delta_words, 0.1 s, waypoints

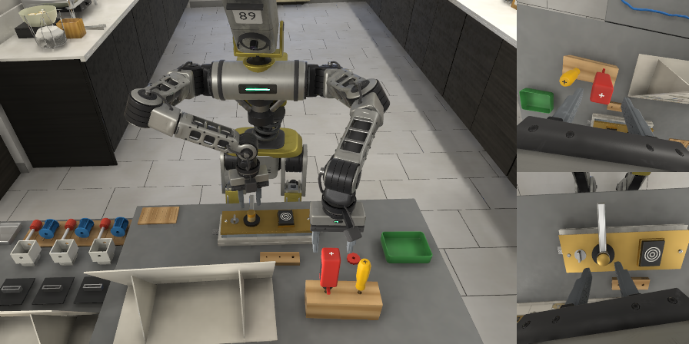R -52 813 871, 0 100 0, 98 0 19, 40. L 147 688 581, 0 100 0, -100 0 5, 66. Base. Camera 948, -2 62 78, 100 3 0

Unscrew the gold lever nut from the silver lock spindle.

R right 1 down 18 away 2 ccw 3 open 1 L right 0 B500500500
